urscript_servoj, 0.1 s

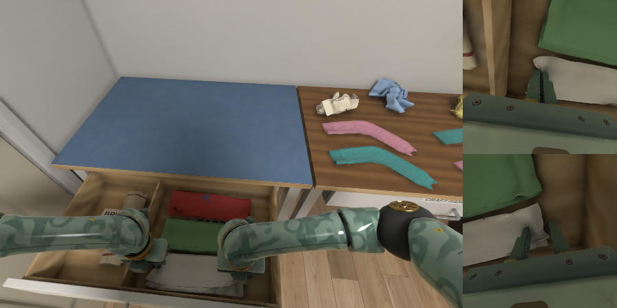R joints 61 11 -106 98 80 -94 125, 288 -10 664, -7 -5 -100, 0 -100 5, 34. L joints 50 55 -94 116 68 -75 92, 290 230 662, -7 -7 -100, 2 -100 6, 3. Torso joints 284. Base. Head 5 50. Camera 165 7 1315, 64 6 -77, 9 -100 0
servoj([1.0631, 0.1914, -1.8514, 1.7032, 1.4014, -1.6333, 2.1803]) # right
rq_move(177) # right
servoj([0.8799, 0.9564, -1.6432, 2.0168, 1.1949, -1.3070, 1.6116]) # left
rq_move(247) # left
set_torso([0.284])
set_base([0.000, 0.000, 0.0000])
set_head([0.0884, 0.8742])

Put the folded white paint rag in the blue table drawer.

servoj([1.0767, 0.1986, -1.8516, 1.7286, 1.4150, -1.6501, 2.2005]) # right
rq_move(246) # left
set_base([0.000, 0.000, -0.0002])
